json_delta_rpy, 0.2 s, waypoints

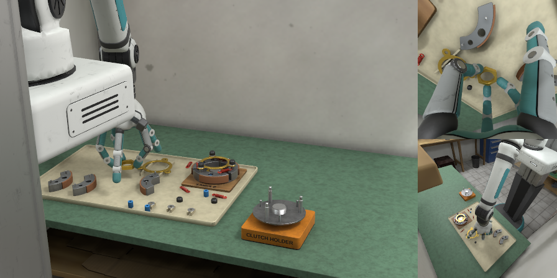R 582 262 43, -1 0 -100, -14 99 0, 38, tips 0 -26 145, 98 -32 141, 17 22 146, -16 22 146, -94 -30 143. Base. Camera -559 -677 667, 79 49 -37, 52 -85 -2

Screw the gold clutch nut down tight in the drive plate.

{"arm": {"position": {"x": -5.7, "y": -41.5, "z": 16.4}, "rotation": {"roll": 0.0, "pitch": 0.0, "yaw": -4.9}, "grip": 0.15, "thumb": {"thumb_x": 0.0, "thumb_y": 5.2, "thumb_z": -2.3}, "index": {"index_x": -3.4, "index_y": 1.0, "index_z": 1.9}, "middle": {"middle_x": -3.0, "middle_y": -3.5, "middle_z": -1.5}, "ring": {"ring_x": 3.1, "ring_y": -3.9, "ring_z": -1.7}, "little": {"little_x": 1.8, "little_y": 0.4, "little_z": 0.7}}, "base": {"forward": 0.6, "left": 0.6, "turn_left": 0.0}}
